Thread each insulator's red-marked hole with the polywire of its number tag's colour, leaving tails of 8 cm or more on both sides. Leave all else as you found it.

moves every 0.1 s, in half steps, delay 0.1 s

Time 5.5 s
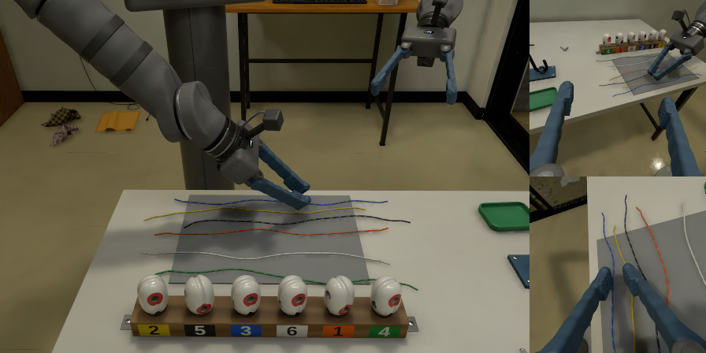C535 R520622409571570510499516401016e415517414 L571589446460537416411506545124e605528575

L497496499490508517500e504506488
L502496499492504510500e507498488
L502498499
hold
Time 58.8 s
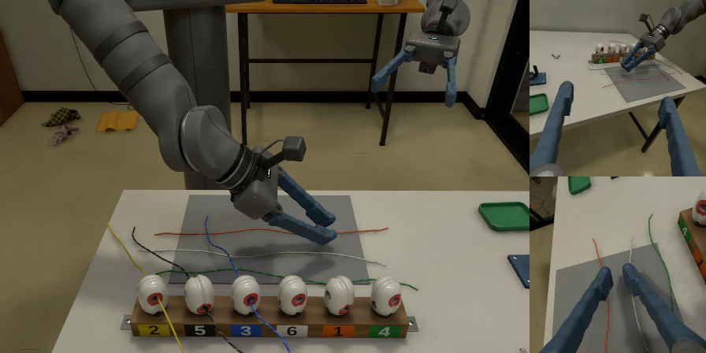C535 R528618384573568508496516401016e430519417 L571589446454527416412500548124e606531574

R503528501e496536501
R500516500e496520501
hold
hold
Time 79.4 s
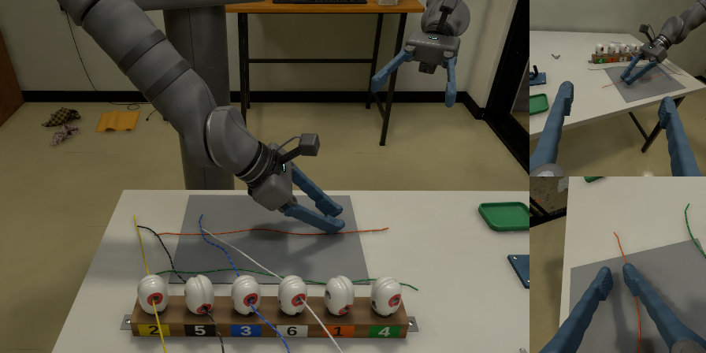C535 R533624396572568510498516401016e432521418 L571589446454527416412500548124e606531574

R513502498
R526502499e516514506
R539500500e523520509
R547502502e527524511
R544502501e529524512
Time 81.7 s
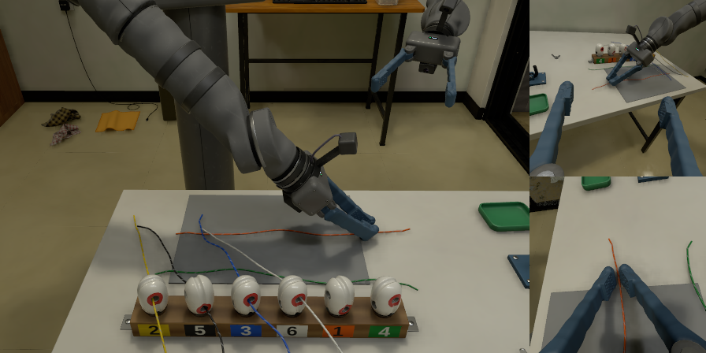C535 R546626393572569504506500400006e441530421 L571589446454527416412500548124e606531574

hold
R500504500500500500495
hold
R500498500
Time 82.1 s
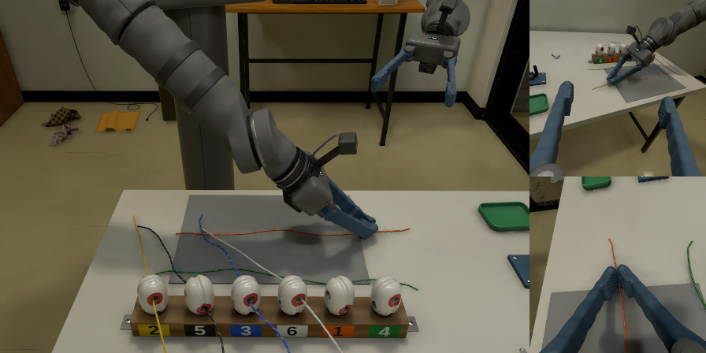C535 R547626393572569504506500400000e441530421 L571589446454527416412500548124e606531574

R499476496500502500500
R502452492500506500500
R501436480500518500500
R501440473500530500500
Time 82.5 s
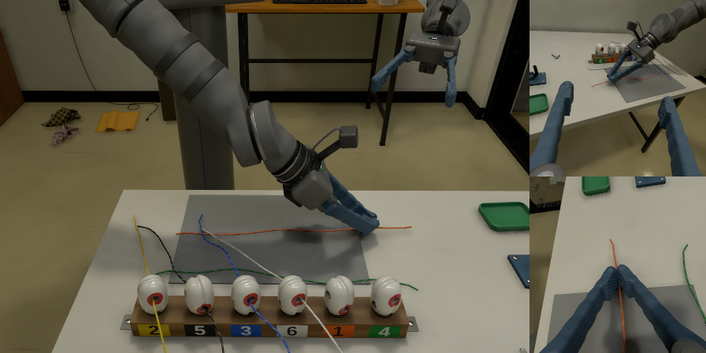C535 R547620392572569502503500400000e440525421 L571589446454527416412500548124e606531574

R500452471500532500500
R499464477500528500500
R499478484500518500500
hold
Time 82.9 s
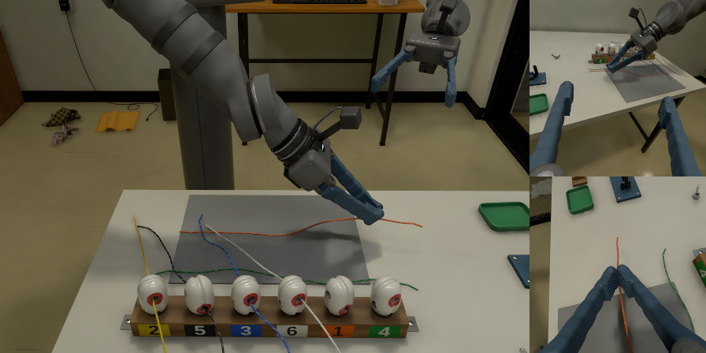C535 R547614388572569491487500401000e440517420 L571589446454527416412500548124e606531574

R499496496
hold
hold
R489496498500508500500
R476490497499518498500
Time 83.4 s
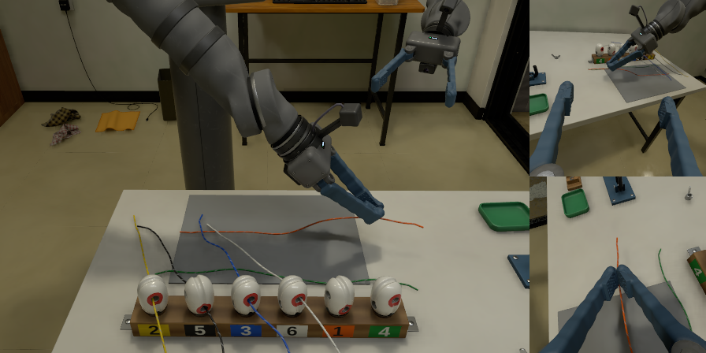C535 R546613387572569489485500401000e440516420 L571589446454527416412500548124e606531574

R459484494499530498500
R447480492498538497500
R437478492498542497500
R431476491498546497500
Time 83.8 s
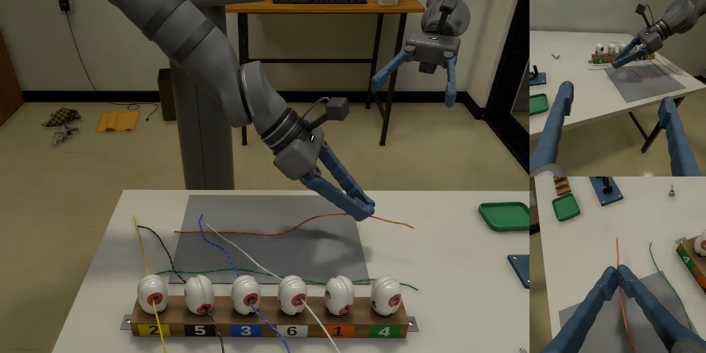C535 R541611386570568479472499404000e436512419 L571589446454527416412500548124e606531574

R430476489498548497500e447480485
R431474491497548495500e441496484
R430476492498548497500e438512484
R430476492498548497500e439522485
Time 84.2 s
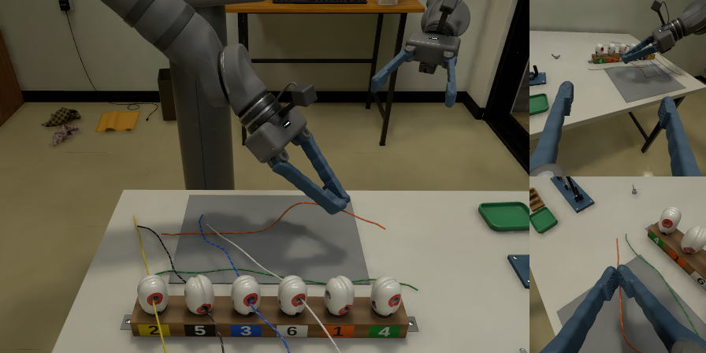C535 R530607385564566461449499414000e427508417 L571589446454527416412500548124e606531574

R433480490498548497500e445534486
R438486486497548495500e456542489
R446498481495546496500e477546494
R457512471496542498500e498546497
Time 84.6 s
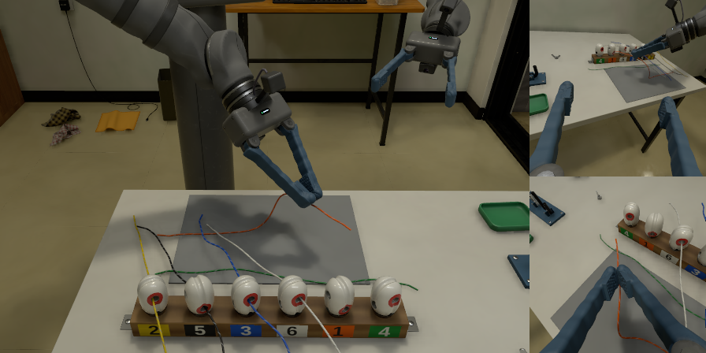C535 R518603383552564443426500433000e417514414 L571589446454527416412500548124e606531574

R477532462496536498500e518550502
R494550456497530499500
R506556459497524499500
R511550466497518499500
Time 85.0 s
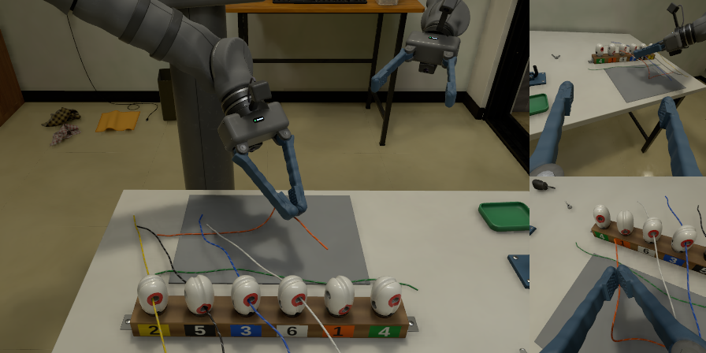C535 R515609377540562433414500449000e421522415 L571589446454527416412500548124e606531574

R507534478
R504518488
hold
hold
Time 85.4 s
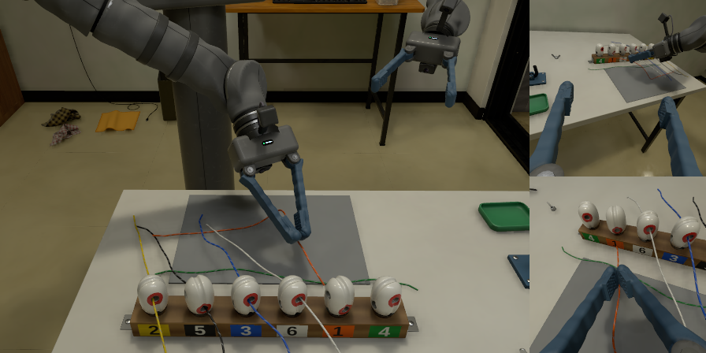C535 R516614374536562430411500454000e424526416 L571589446454527416412500548124e606531574

hold
hold
hold
hold
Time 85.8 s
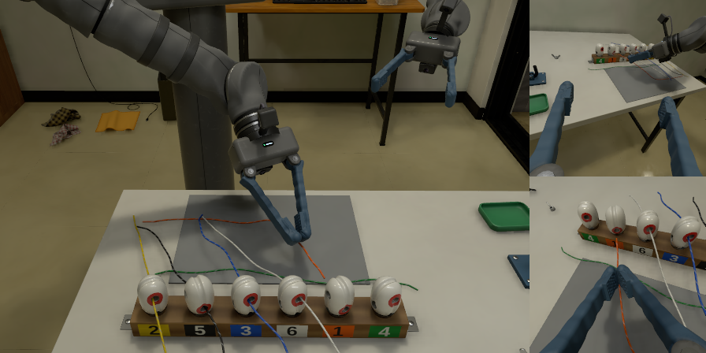C535 R516614373536562430411500455000e424526416 L571589446454527416412500548124e606531574

hold
hold
R504502488
R507504478
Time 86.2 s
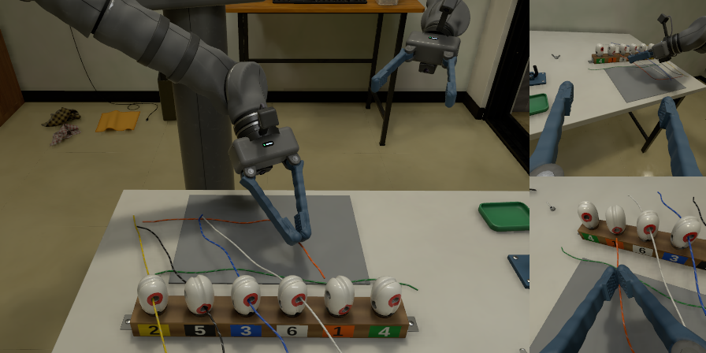C535 R516614373536562430411500455000e424526416 L571589446454527416412500548124e606531574

hold
R504502488
hold
hold
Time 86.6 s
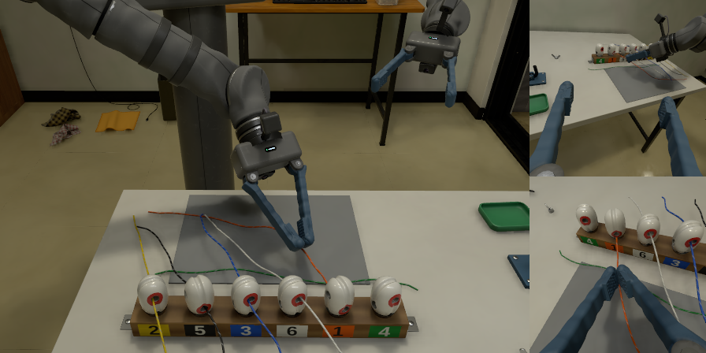C535 R517615371536562430411500455000e425527416 L571589446454527416412500548124e606531574

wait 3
R501502494
R505504489
R507504486
R508504483
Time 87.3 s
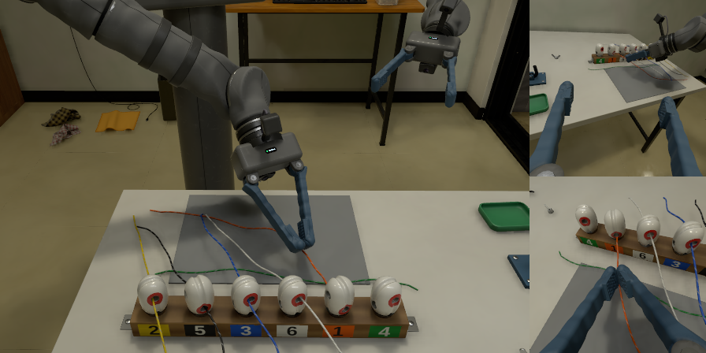C535 R517615370536562430411500455000e425527416 L571589446454527416412500548124e606531574

R508502483
R509502482
R509500482
R509500482
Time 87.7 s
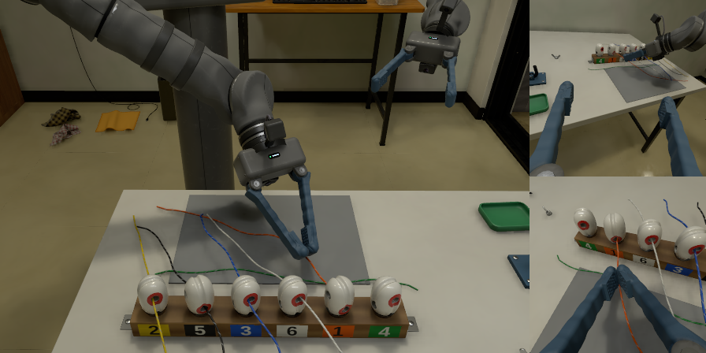C535 R518616367536562430411500455000e427528416 L571589446454527416412500548124e606531574

R512500475
R515500468
R516500463
R516500463
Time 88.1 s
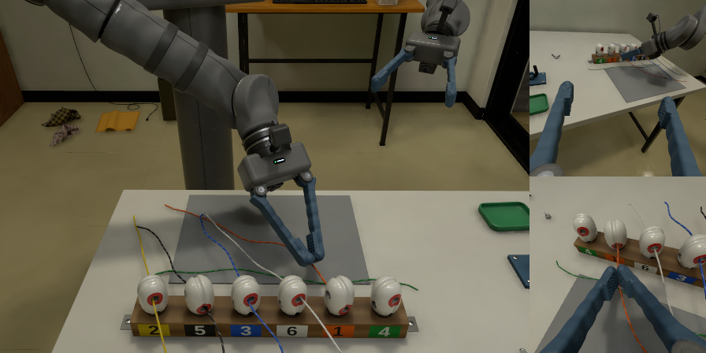C535 R520616362536562430411500455000e429528417 L571589446454527416412500548124e606531574

R516498463
R515498466
R511498473
hold
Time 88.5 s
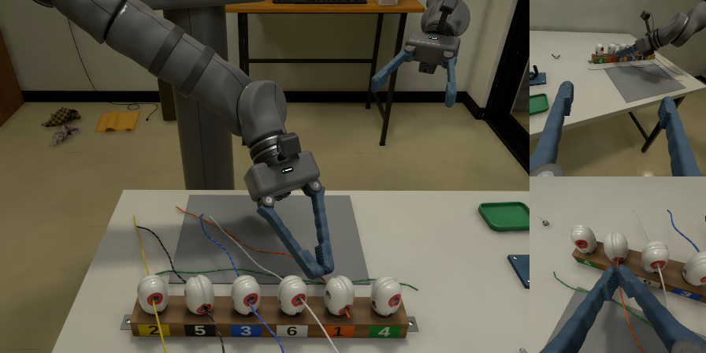C535 R523615357536562430411500455000e432529418 L571589446454527416412500548124e606531574

hold
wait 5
R500500500500500500528
hold
hold
